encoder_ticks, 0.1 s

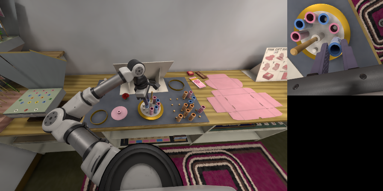R joints -62 83 74 126 76 97 42, 606 -45 160, -8 -25 -97, -96 30 0, 23. Torso joints 621. Base. Head -3 48. Camera 249 -4 610, 67 -3 -74, -5 -100 0
1343,2990,2885,3480,2911,3147,2522,23,621,0,0,2048,2014,2595

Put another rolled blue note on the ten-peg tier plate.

1338,2974,2911,3484,2938,3136,2529,21,621,0,0,2048,2013,2595
